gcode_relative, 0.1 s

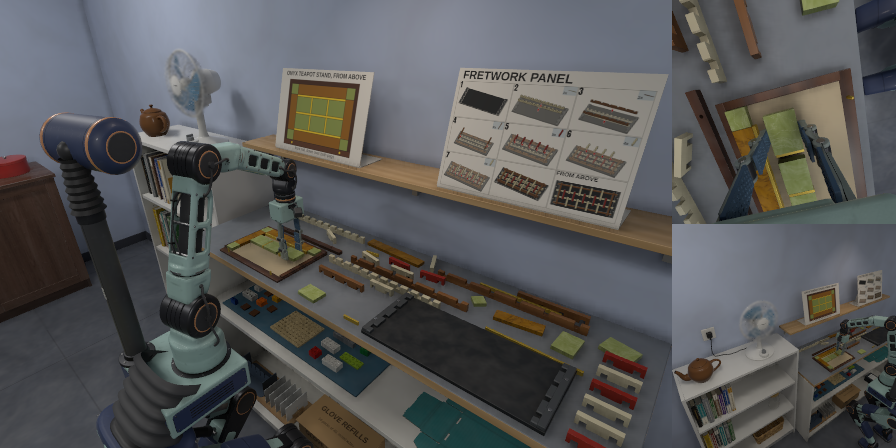R 450 112 30, 1 -1 -100, -100 0 -1, 49. Base. Camera -298 -830 694, 64 63 -43, 68 -73 -4

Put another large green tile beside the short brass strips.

G91 G1 X0.2 Y1.1 Z-2.0 A0.0 B0.0 C0.0 S37.9
